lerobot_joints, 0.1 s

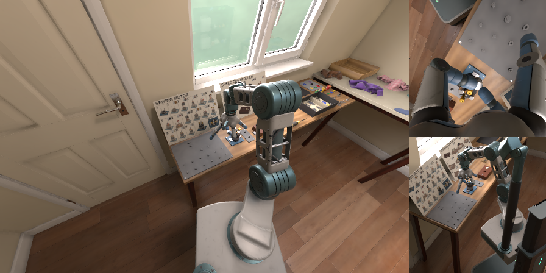R joints 25 -41 21 106 5 55 -7, 569 11 866, -2 -6 -100, 95 31 -4, 10, tips 0 -14 127, 113 0 147, 0 15 128, -117 0 144. Torso joints 530. Base. Head -1 50. Camera 17 162 1498, 64 -1 -77, -1 -100 0
{"j1.pos": 24.8, "j2.pos": -40.5, "j3.pos": 21.3, "j4.pos": 106.4, "j5.pos": 4.9, "j6.pos": 54.5, "j7.pos": -6.5, "grip.pos": 6, "thumb_x.pos": 0.0, "thumb_y.pos": -14.2, "thumb_z.pos": 127.3, "index_x.pos": 112.5, "index_y.pos": 0.0, "index_z.pos": 147.3, "middle_x.pos": 0.0, "middle_y.pos": 15.0, "middle_z.pos": 128.1, "ring_x.pos": -117.5, "ring_y.pos": 0.0, "ring_z.pos": 144.0, "t1.pos": 529.9, "forward.pos": 0.0, "left.pos": 0.0, "turn_left.pos": 0.0, "pan.pos": -0.7, "tilt.pos": 50.1}

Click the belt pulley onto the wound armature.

{"j1.pos": 28.8, "j2.pos": -37.5, "j3.pos": 24.0, "j4.pos": 102.5, "j5.pos": 2.6, "j6.pos": 51.9, "j7.pos": -16.5, "grip.pos": 0, "thumb_x.pos": 0.0, "thumb_y.pos": -12.0, "thumb_z.pos": 126.2, "index_x.pos": 111.8, "index_y.pos": 0.0, "index_z.pos": 147.7, "middle_x.pos": 0.0, "middle_y.pos": 11.0, "middle_z.pos": 125.1, "ring_x.pos": -117.7, "ring_y.pos": 0.0, "ring_z.pos": 143.6, "t1.pos": 529.9, "forward.pos": 0.1, "left.pos": 0.0, "turn_left.pos": 0.0, "pan.pos": -0.6, "tilt.pos": 50.1}
